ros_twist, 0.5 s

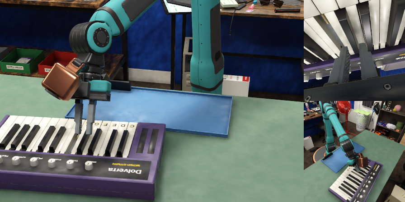R 755 -139 75, 52 11 -84, -21 98 1, 16. Camera 1556 345 660, -82 -31 -48, -35 94 -1

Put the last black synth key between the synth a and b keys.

twist: {linear: {x: -0.230, y: -0.029, z: -0.002}, angular: {x: 0.00, y: 0.01, z: -1.18}}
gripper: {position: 0.021}
